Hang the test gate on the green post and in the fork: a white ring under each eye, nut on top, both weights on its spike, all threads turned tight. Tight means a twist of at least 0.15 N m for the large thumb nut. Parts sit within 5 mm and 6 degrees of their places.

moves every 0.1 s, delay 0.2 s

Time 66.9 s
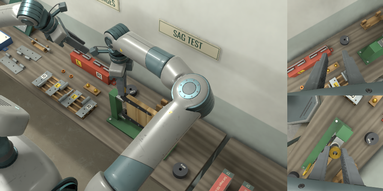C551 R479745453500600500538500592027e531671386 L443723489551582525544500410034e336703496

R500501499500573499500e487477497
R500501499500574500500
R500501499500574500500
R500501499501574500500
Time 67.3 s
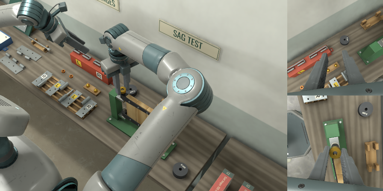C551 R479745453500600500593500536027e528664384 L443723489551582525544500410034e336703496

R500501499501573499500e481475497
R500501499500573499500
R499501499500573500500
R499501499500573500500e476474498
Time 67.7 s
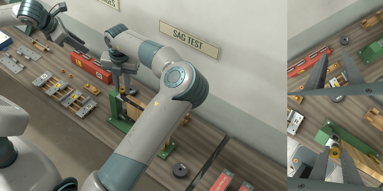C551 R479746453500600500594500467027e524658383 L443723489551582525544500410034e336703496

R500501499501573500500
R500501499500573500500
R500501499500569499500
R500501499500551499500
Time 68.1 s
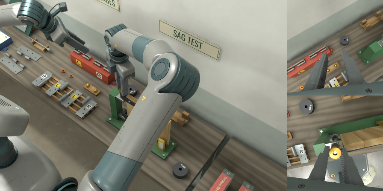C551 R479746453500600500532500405027e515648381 L443723489551582525544500410034e336703496

hold
hold
hold
hold
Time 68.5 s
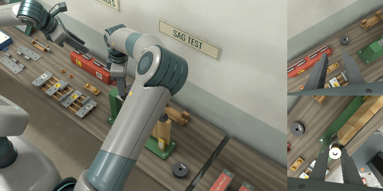C551 R479746453501600500489500401027e509643381 L443723489551582525544500410034e336703496

hold
R500501499500500500510
hold
hold
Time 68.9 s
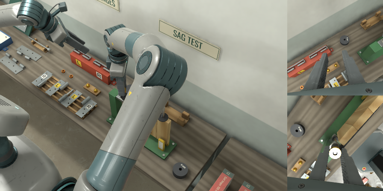C551 R479746453501600500488500401027e509643381 L443723489551582525544500410034e336703496

R500499498
R500498498500488500500
R500498498500466500500
R500499498500446501500
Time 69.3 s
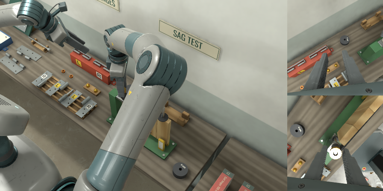C551 R479746453501600500490500401037e509643381 L443723489551582525544500410034e336703496

R500500498500435501500
R500500499500430501500
R500499499500429500500e523527505
R500499499500428500500
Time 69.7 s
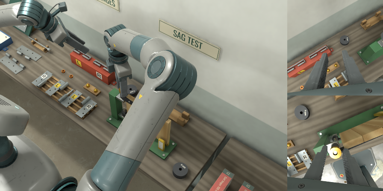C551 R479746453500600500543500410037e515648382 L443723489551582525544500410034e336703496

R500499499500428500500
R500499499500428500500
R501499499500428500500e516526506
R501499498500428500500
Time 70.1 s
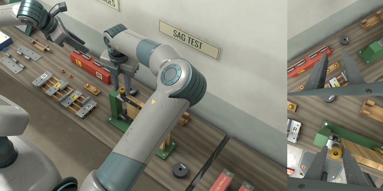C551 R479746453501600500597499477037e524659384 L443723489551582525544500410034e336703496

R500500498500428500500
R500500498500428500500e512525506
R500499499500428500500
R501499499500428500500
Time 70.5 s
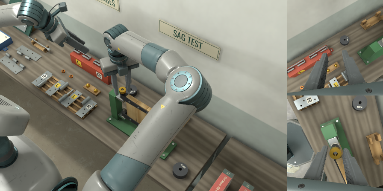C551 R479746453501600500585499553037e529666385 L443723489551582525544500410034e336703496

R500499498499428500500e508523506
R500500498499428500500
R500500498499428500500
R500499499500428500500e506521506
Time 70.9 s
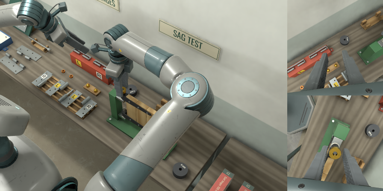C551 R479746453501600500521500598037e532673386 L443723489551582525544500410034e336703496

R500499499500428500500
R500499499500428500500
R500500498500428500500e504519505
R500500498500428500500
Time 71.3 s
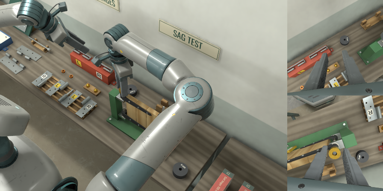C551 R479746453500600500444500583037e534680388 L443723489551582525544500410034e336703496

R500499498500427500500
R501499498500427500500e501516506
R501499499500428500500
R500499499500440499500
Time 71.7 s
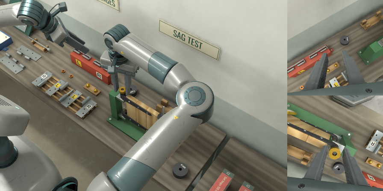C551 R479746453500600500402500518037e535685389 L443723489551582525544500410034e336703496

R500499499500461499500
hold
hold
hold
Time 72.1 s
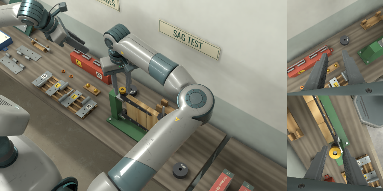C551 R479746453500600500405500468037e535688390 L443723489551582525544500410034e336703496

hold
R500499498500500500463
hold
hold
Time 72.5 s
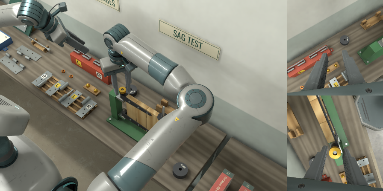C551 R479746453501600500406501465025e535688390 L443723489551582525544500410034e336703496

hold
R500499498500504500500
R500499498500523500500
R500499498500545500500
R500500498500563500500e498487497
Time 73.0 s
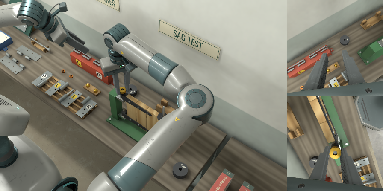C551 R479746453501600500405501470025e535688390 L443723489551582525544500410034e336703496

R500500498501571500500
R499500498501574500500
R499500498501575500500
R499500498501575500500e496483496
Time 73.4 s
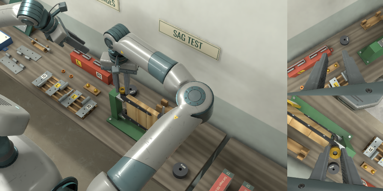C551 R479746453501600500409501541025e534683389 L443723489551582525544500410034e336703496

R499500498501575500500
R499500498501576500500
R499500498501576500500e494481496
R499500499501576501500
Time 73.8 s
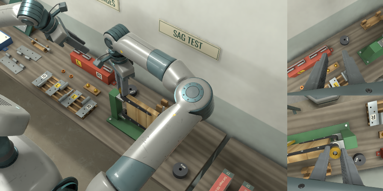C551 R479746453501600500469500595025e533678387 L443723489551582525544500410034e336703496

R499500499501575501500
R499500499501575500500e491480496
R499500499501575500500
R499500499501575500500
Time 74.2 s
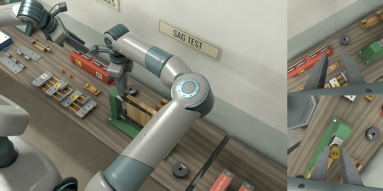C551 R479746453501600500550500587025e531671386 L443723489551582525544500410034e336703496

R499500499501575500500e488477496
R499500499501576500500
R499500499501576500500
R499500499501576500500e483475496
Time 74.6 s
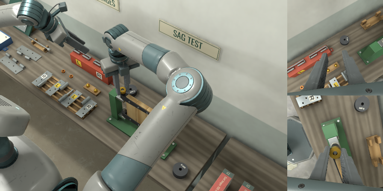C551 R479746453500600499595500532025e528666385 L443723489551582525544500410034e336703496

R499500499501575499500
R500500499501575499500
R500500499501571499500
R500499499500552499500
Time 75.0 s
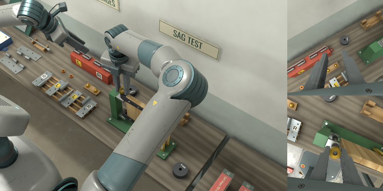C551 R479746453500600500582500442025e522655383 L443723489551582525544500410034e336703496

R500499499500530499500
hold
hold
hold
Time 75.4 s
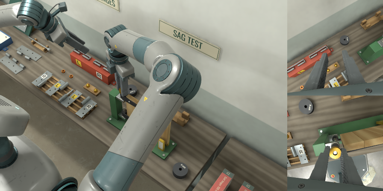C551 R479746453500600500549500413025e518651382 L443723489551582525544500410034e336703496

hold
R500499499500500500512
hold
hold
hold
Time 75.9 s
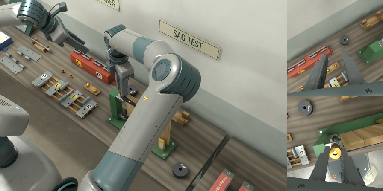C551 R479746453500600500547500412037e518651382 L443723489551582525544500410034e336703496

R501500498500488500500
R500499498500465500500e509512504
R500500498500444500500
R501500499500432500500
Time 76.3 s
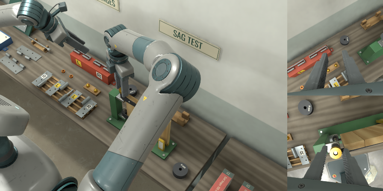C551 R479746453500600500552500415037e519652382 L443723489551582525544500410034e336703496

R501500499500427500500
R500499499500426500500
R500499498500425500500e516527506
R500499498500425500500
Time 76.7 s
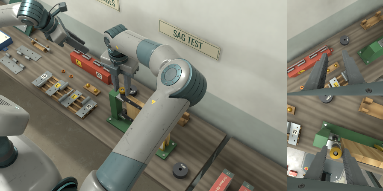C551 R479746453500600500596499472037e525660384 L443723489551582525544500410034e336703496

R500499498500425500500
R500499499500425500500e511525506
R501500499500425500500
R501500499499425500500
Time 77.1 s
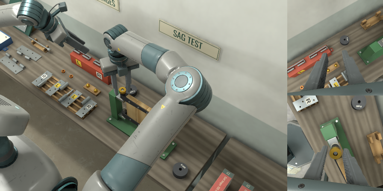C551 R479746453501600500586499552037e529668385 L443723489551582525544500410034e336703496

R500499499499425500500e507523507
R500499498499425500500
R500499498500425500500
R500499498500424500500e505520505
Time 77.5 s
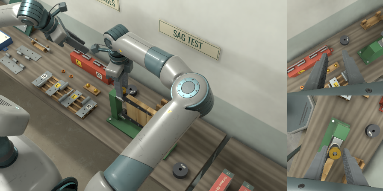C551 R479746453501600500520500598037e532675387 L443723489551582525544500410034e336703496

R500500498500424500500
R500499499500425500500
R500499499500425500500
R500499499499425500500e502517506
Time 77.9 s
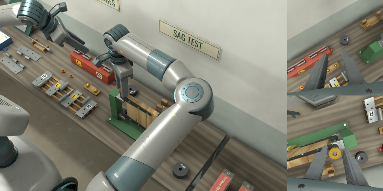C551 R479746453500600500440500580037e534681388 L443723489551582525544500410034e336703496

R501500498500425500500
R500499498500425500500
R500500498500437500500
R500499499500459499500
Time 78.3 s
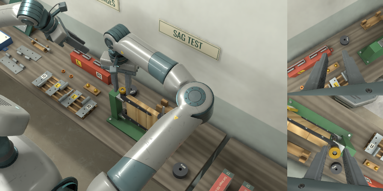C551 R479746453500600500402500520037e535685389 L443723489551582525544500410034e336703496

hold
hold
R500499498500498500500
hold
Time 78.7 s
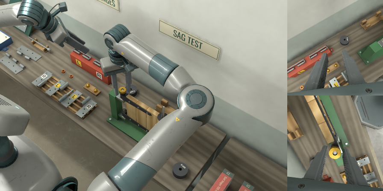C551 R479746453500600500406500466037e535689390 L443723489551582525544500410034e336703496

hold
R500499499500500500463
R500499499
hold
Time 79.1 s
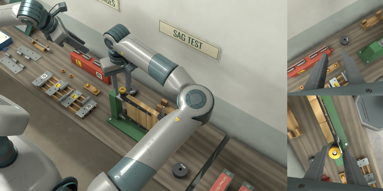C551 R479746453500600500407500465037e535689390 L443723489551582525544500410034e336703496

hold
R500499498500504500500
R500499498501523500500
R500499498501545500500e499490497
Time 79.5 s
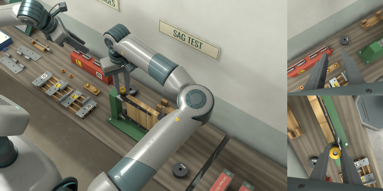C551 R479746453501600500406500465025e535689390 L443723489551582525544500410034e336703496

R500499498501563500500 L500499498
R500499498501571500500
R500499498501574500500e496483497
R499499498500575500500
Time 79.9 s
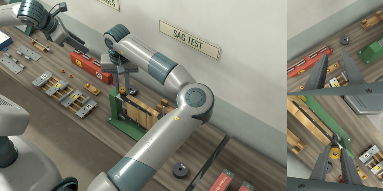C551 R479746453501600500402501522025e535685389 L443723489551582525544500410034e336703496

R499499498500575500500
R499499498501575500500
R499499499501576500500e495482496
R499499499501576500500
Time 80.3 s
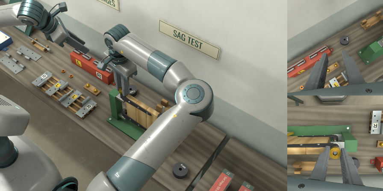C551 R479746453500600500450500587025e534680388 L443723489551582525544500410034e336703496

R499499499501576500500
R499499499501575500500e492480496
R499499499501575500500
R499499499501575500500
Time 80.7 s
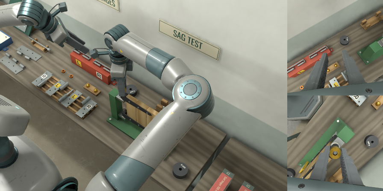C551 R479746453500600500531500595025e532674386 L443723489551582525544500410034e336703496

R499499499501575500500e489478496
R499499499501575500500
R499499499501576500500
R499499499501576500500e485475496
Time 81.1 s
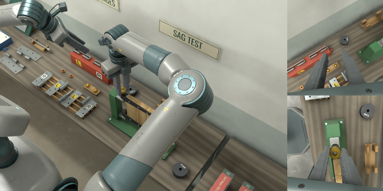C551 R479746453500600499586500551025e530668385 L443723489551582525544500410034e336703496

R499499499501576499500
R499499499501575499500
R500499499501575499500
R500499499501571500500
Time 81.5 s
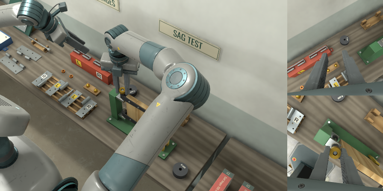C551 R479747453500600500595500470025e525660384 L443723489551582525544500410034e336703496

R500499499500552500500
R500499499500530500500
hold
hold
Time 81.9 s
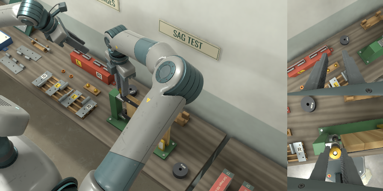C551 R479747453500600500550500414025e519652382 L443723489551582525544500410034e336703496

hold
hold
R500499499500500500512
Re497499502
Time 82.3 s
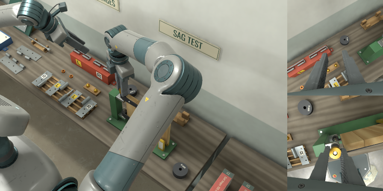C551 R479747453500600500547500412025e519652382 L443723489551582525544500410034e336703496

hold
hold
R500499498500488500500
R500499498500465500500
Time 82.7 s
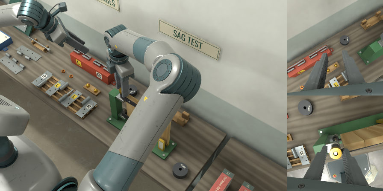C551 R479747453500600500547500412037e518651382 L443723489551582525544500410034e336703496

R500499498500445500500
R501500499500432500500
R501500499500427500500
R500500499500425500500e517527506
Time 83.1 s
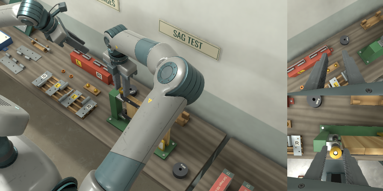C551 R479747453500600500583500444037e522657383 L443723489551582525544500410034e336703496

R500499498500425500500
R500499498500425500500
R500499498500425500500
R501499499500425500500e511525506
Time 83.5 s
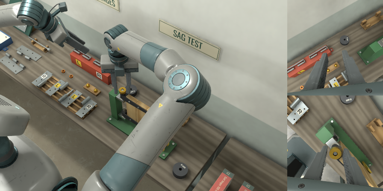C551 R479747453501600500597499523037e528665385 L443723489551582525544500410034e336703496

R501499499500425500500
R500499499500425500500
R500499498500425500500e507522506
R500499499500425500500
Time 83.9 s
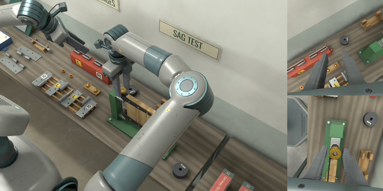C551 R479747453501600500549500587037e531672386 L443723489551582525544500410034e336703496

R500500498499425500500
R500500499499424500500
R500500498499424500500e504520506
R500499499500425500500
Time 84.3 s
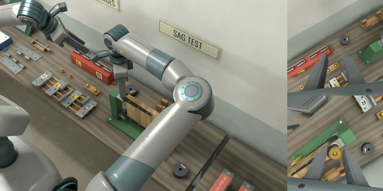C551 R479747453500600500468500595037e534679388 L443723489551582525544500410034e336703496

R500499498500425500500
R500499498500425500500
R501499498500425500500e501515505
R500499499500425500500
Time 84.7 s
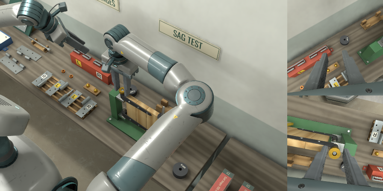C551 R479747453500600500413500550037e535683389 L443723489551582525544500410034e336703496

R500499499500437500500
R500500499500459500500
hold
R500499498
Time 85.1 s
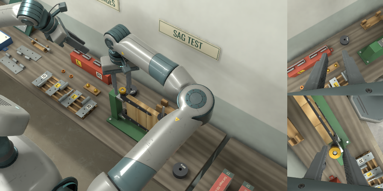C551 R479747453500600500404500471037e535689390 L443723489551582525544500410034e336703496

hold
hold
R500499498500500500463
hold
